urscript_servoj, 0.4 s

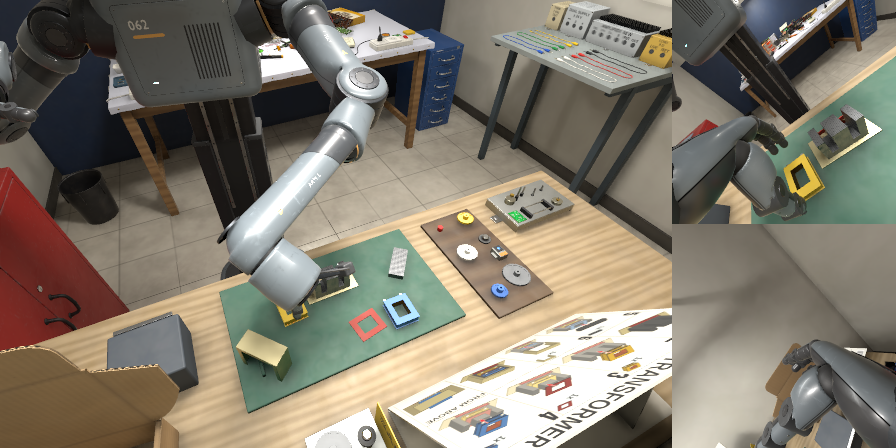R joints -5 52 23 144 -133 57 -62, 492 -186 413, 64 75 -13, 73 -66 -19, 96, tips 17 -13 122, 29 106 123, 6 107 125, -18 107 121. L joints 62 35 -62 67 104 -103 -121, 544 140 70, 0 -1 -100, 96 27 -1, 71, tips 17 -3 124, 28 -91 125, 6 -91 124, -13 -40 67. Torso joints 785. Base. Camera 934 179 637, -70 10 -71, 18 98 -3
servoj([-0.0940, 0.9041, 0.4034, 2.5100, -2.3293, 0.9908, -1.0825]) # right
rq_move(0) # right
set_thumb([0.017, -0.013, 0.122]) # right
set_index([0.029, 0.106, 0.123]) # right
set_middle([0.006, 0.107, 0.125]) # right
set_ring([-0.018, 0.107, 0.121]) # right
servoj([1.0875, 0.6103, -1.0905, 1.1737, 1.8075, -1.8048, -2.1109]) # left
rq_move(66) # left
set_thumb([0.017, -0.003, 0.124]) # left
set_index([0.028, -0.091, 0.125]) # left
set_middle([0.006, -0.091, 0.124]) # left
set_ring([-0.013, -0.040, 0.067]) # left
set_torso([0.785])
set_base([0.000, 0.000, 0.0000])

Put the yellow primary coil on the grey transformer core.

servoj([1.0627, 0.5667, -1.1075, 1.1093, 1.7703, -1.7747, -2.1559]) # left
rq_move(67) # left
set_thumb([0.017, -0.005, 0.124]) # left
set_index([0.027, -0.090, 0.125]) # left
set_middle([0.006, -0.090, 0.124]) # left
